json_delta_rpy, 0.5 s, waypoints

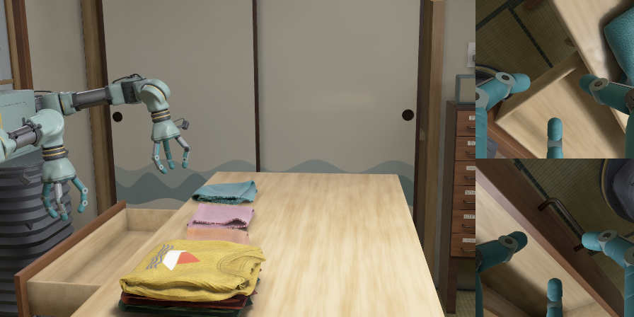R 393 -249 848, 13 -2 -99, -35 94 -6, 65, tips 0 -41 147, 35 20 147, -35 20 146. L 591 94 904, 20 0 -98, 98 -5 20, 59, tips 0 38 146, 33 -19 147, -33 -19 147. Base. Camera 1155 -1625 1290, -20 96 -20, 98 19 -3

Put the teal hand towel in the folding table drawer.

{"right": {"position": {"x": 117.5, "y": 9.8, "z": 65.8}, "rotation": {"roll": -5.1, "pitch": 2.5, "yaw": -10.9}, "thumb": {"thumb_x": 0.0, "thumb_y": -0.2, "thumb_z": 0.0}, "index": {"index_x": 0.3, "index_y": 0.2, "index_z": -0.1}, "middle": {"middle_x": -0.3, "middle_y": 0.2, "middle_z": -0.1}}, "left": {"position": {"x": 95.5, "y": -38.9, "z": -19.0}, "rotation": {"roll": -0.5, "pitch": 0.4, "yaw": -1.6}, "thumb": {"thumb_x": 0.0, "thumb_y": 0.0, "thumb_z": 0.1}, "index": {"index_x": 0.4, "index_y": -0.1, "index_z": 0.1}, "middle": {"middle_x": -0.4, "middle_y": -0.1, "middle_z": 0.1}}, "base": {"forward": -0.1, "left": 0.0, "turn_left": 0.0}}
